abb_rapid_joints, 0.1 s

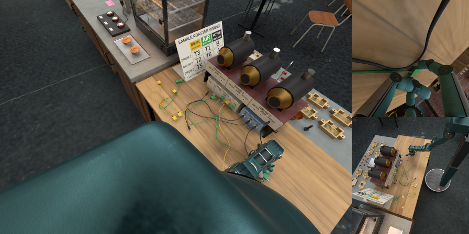R joints -3 29 49 3 -78 82, 536 -62 8, 11 -60 -79, 14 -78 61, 42, tips 0 29 106, 25 15 153, -26 15 153. Torso joints 835. Base. Head 61 60. Camera 63 58 852, 24 43 -87, 87 -49 0
MoveAbsJ [-2.8,28.6,48.5,2.5,-77.6,82.1], vmax, fine, tool0;
g_MoveTo 42.2;
Set_thumb [0.0,29.4,106.3];
Set_index [25.3,14.6,152.7];
Set_middle [-25.6,14.8,152.7];
Set_torso [834.5];
Set_base [0.0,0.0,0.0];
Set_head [60.7,60.3];

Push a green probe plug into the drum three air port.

MoveAbsJ [-2.9,28.6,48.5,2.6,-77.6,82.2], vmax, fine, tool0;
g_MoveTo 42.0;
Set_thumb [0.0,29.3,106.4];
Set_index [25.2,14.5,152.7];
Set_middle [-25.4,15.1,152.7];
Set_base [0.3,0.0,0.0];
